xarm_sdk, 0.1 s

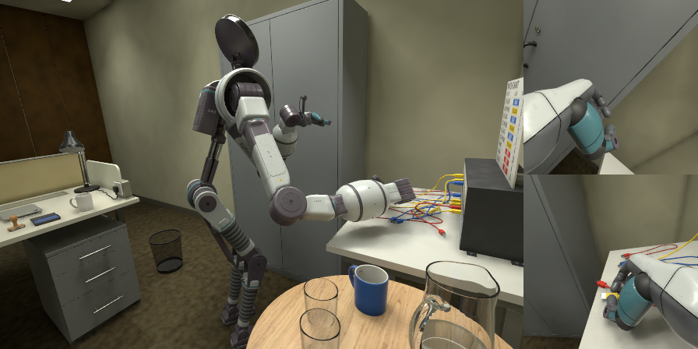R 571 -401 790, -11 68 -73, 94 31 15, 0, tips 26 46 132, 26 78 137, 9 54 93. L 534 -139 1159, 85 -40 -34, -42 -91 0, 7, tips 24 -39 133, 27 -78 135, 9 -54 93. Base. Camera -337 -1244 1251, 38 89 -24, 91 -40 -7
right.set_servo_cartesian([570.9, -400.8, 789.9, 168.1, -42.1, 116.6])
right.set_gripper_position(0)
right.move_thumb(26.0, 46.4, 132.2)
right.move_index(26.0, 77.7, 137.0)
right.move_middle(8.8, 54.5, 93.2)
left.set_servo_cartesian([533.5, -139.2, 1158.7, 179.2, -70.4, -24.3])
left.set_gripper_position(49)
left.move_thumb(23.9, -38.8, 133.1)
left.move_index(26.5, -78.1, 135.4)
left.move_middle(8.9, -54.1, 92.6)
base.move(0.0, 0.0, 0.0)

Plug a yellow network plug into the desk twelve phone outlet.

right.set_servo_cartesian([564.3, -403.9, 785.4, 168.4, -42.4, 116.6])
right.set_gripper_position(63)
right.move_thumb(22.9, 36.0, 133.7)
right.move_index(26.0, 77.5, 134.8)
right.move_middle(8.8, 54.5, 93.3)
left.set_servo_cartesian([533.5, -139.9, 1158.9, 179.4, -70.4, -24.4])
left.set_gripper_position(48)
left.move_thumb(24.0, -38.7, 133.1)
left.move_index(26.6, -78.2, 135.4)
left.move_middle(8.9, -54.0, 92.6)
base.move(-0.1, 0.0, 0.0)
